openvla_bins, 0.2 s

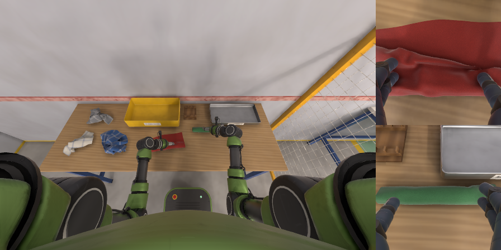R 182 15 911, 1 -14 99, 99 -10 -2, 118, tips 0 -68 146, 12 67 147, -12 67 147. L -176 141 910, -7 18 98, 100 -6 8, 118, tips 0 68 145, 12 -67 147, -12 -68 147. Base. Head 0 58. Camera 881, 0 -53 -85

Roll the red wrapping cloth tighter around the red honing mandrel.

128 128 128 128 128 128 238 128 128 128 128 128 128 128 128 128 128 131 125 128 128 128 237 128 128 128 128 128 128 128 128 128 128 128 128 128 128
